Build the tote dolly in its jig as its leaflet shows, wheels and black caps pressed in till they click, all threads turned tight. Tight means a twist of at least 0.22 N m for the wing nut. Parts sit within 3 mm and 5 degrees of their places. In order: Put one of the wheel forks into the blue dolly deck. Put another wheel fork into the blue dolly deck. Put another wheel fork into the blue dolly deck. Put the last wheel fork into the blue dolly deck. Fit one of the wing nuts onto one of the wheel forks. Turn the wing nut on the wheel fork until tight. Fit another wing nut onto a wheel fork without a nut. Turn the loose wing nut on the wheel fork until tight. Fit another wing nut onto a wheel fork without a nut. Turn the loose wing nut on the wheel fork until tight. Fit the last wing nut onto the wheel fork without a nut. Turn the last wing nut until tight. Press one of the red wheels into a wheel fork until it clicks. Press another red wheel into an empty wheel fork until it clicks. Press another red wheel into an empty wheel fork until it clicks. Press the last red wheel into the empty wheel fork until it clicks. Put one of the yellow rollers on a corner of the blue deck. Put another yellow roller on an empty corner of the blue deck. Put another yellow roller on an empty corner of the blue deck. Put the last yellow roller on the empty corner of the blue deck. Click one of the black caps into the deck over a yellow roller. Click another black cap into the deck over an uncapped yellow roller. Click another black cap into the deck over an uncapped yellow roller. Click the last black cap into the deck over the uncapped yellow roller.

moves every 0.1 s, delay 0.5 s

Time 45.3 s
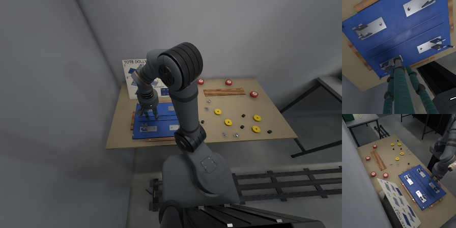C555 R478648352501600500596499529052e510540317

R553500503500517499500
R552500499500517499500
R552500495500516499500
R552500492500516499500
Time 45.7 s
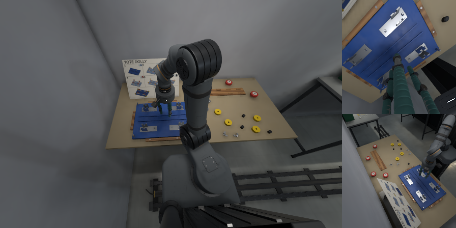C555 R500648360500600500600500503053e522539318

R551500489500515500500
R551500486500515500500
R550500484500515499500
R549501482500514499500
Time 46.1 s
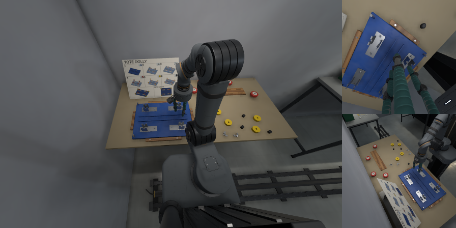C555 R526649360500600500597500474053e534538315

R548501480500514499500
R548500478499513499500
R547501477499513499500
R547502478499513499500
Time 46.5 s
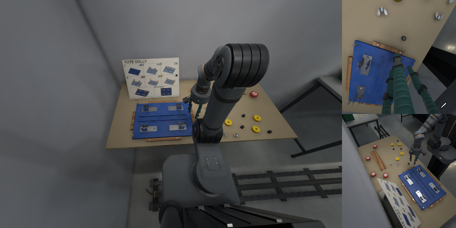C555 R548649355499600501588501453053e543538309

R547507479499513500500
R547512482500514500500
R547518486500514499500
R545523491499513499500
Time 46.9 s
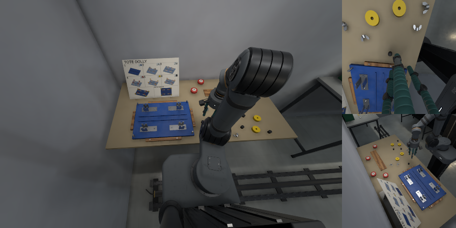C555 R566649347499600501578501438053e551538303

R543528496499513499500
R540530498500513499500
R534527499501511499500
R526521501501508499500
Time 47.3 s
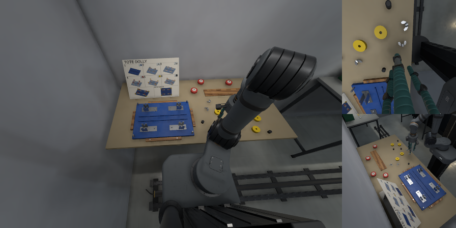C555 R587653338499600501564501423053e563538306

R514511501500504498500
R504503501
hold
R500500501
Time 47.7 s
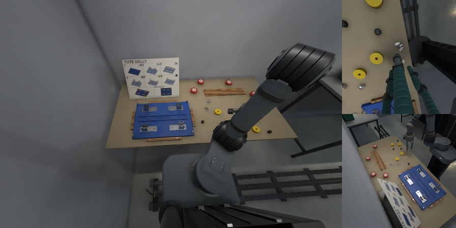C555 R605665335498600500547501412053e584543316

R500502501
R500509502
R500517503
R500518503
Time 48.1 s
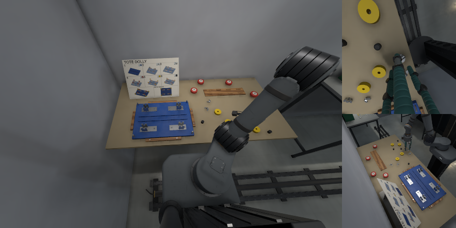C555 R611669336500600500542500409053e588544318

R500514501
R500509500
R500504500
R500501500
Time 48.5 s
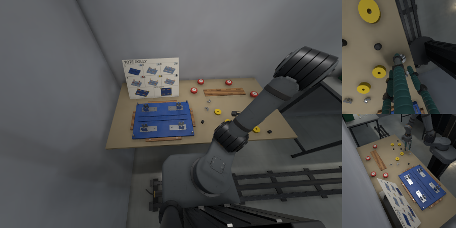C555 R611672336500600500543500410053e591547321

hold
R500500500501501500488
hold
R501500500500500500500
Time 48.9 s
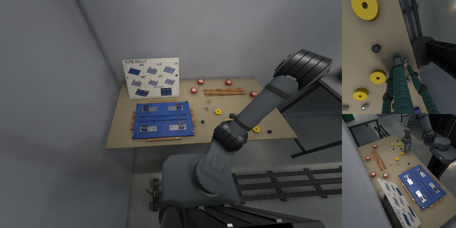C555 R611678337500600500543500410053e594549323

hold
R500500500
hold
hold
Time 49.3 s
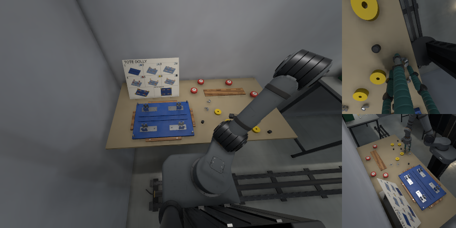C555 R611678337500600501542501409046e594549323

hold
R500495500504500502500
R499491499509500504500
R500491498512500506500
R500494498513500507500
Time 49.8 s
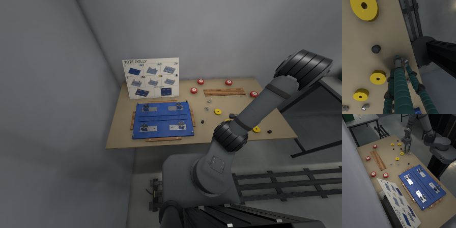C555 R611678337500600500542500409043e594549323

R500496500515500507500
R501497500517500508500e519506477
R501497499518500508500
R501497499518500508500e524514474
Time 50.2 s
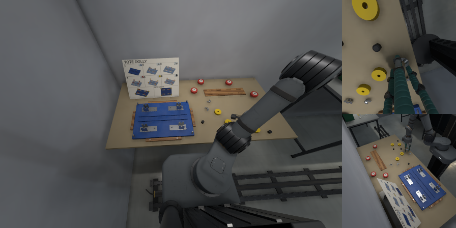C555 R611675336495599511542512410043e596547316

R502498499517500508500
R501498499517500508500e525521473
R501498498517500508500
R500498498517500508500
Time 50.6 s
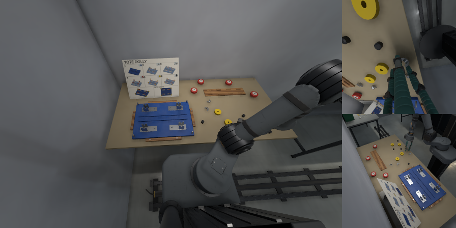C555 R611674336483591537538541417043e605549306

R501499497517500508500
R501499497517500508500
R501499498517500507500
R501499498516500507500
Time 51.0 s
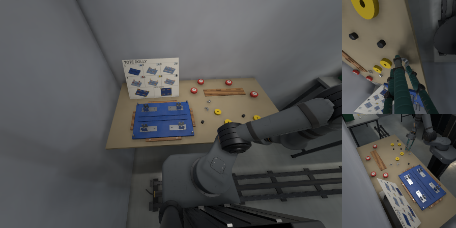C555 R612673335473576559532565431043e616558294

R500499498514500507500
R500500498512500506500
R500501499508501504500
R500504500
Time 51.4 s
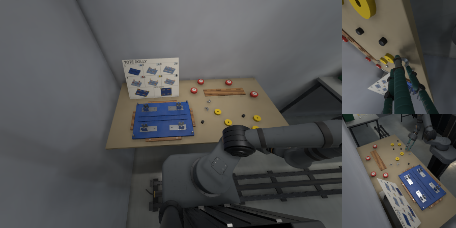C555 R612672334465555576524583450043e630571281

R500505500
R501504499
R502503497
R502503497
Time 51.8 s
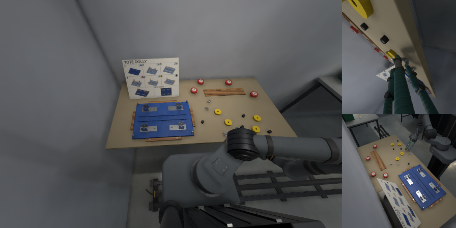C555 R612672334462541583517591463043e637584273

R502504497
hold
R501503499
hold
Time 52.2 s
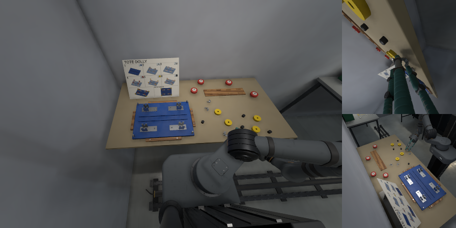C555 R613673333462540583517592464043e638585272

hold
R500502500500499500510
hold
R500502500499500499500
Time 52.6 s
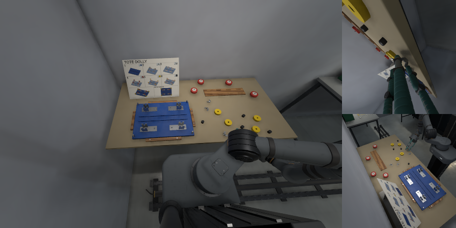C555 R613674332462540583517592464043e639586271

hold
hold
R500500500497500499500
R500500501493500497500
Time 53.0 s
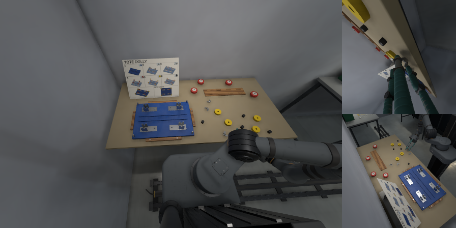C555 R613674332461540583517592464050e639586271

R500500501489500495500
R499500501486500493500
R500500500484500492500
R500500500483500492500
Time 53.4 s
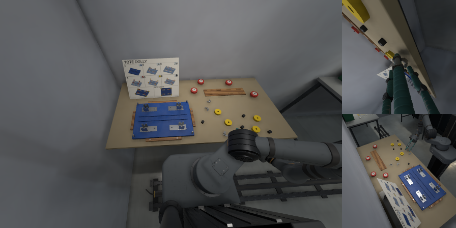C555 R613675332462544582519590461053e638585272

R500501501483500493500
R500501501483500493500
R500501501483499492500
R500501500483499492500
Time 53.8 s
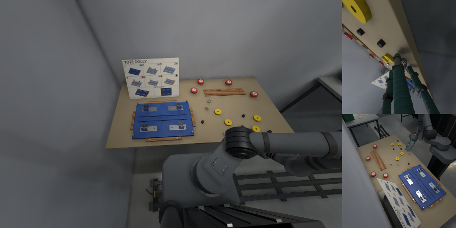C555 R613674332467561572526579445053e629571280

R499502500483500492500
R499502500483500492500
R500501500483500492500e467488529
R500502500483500493500
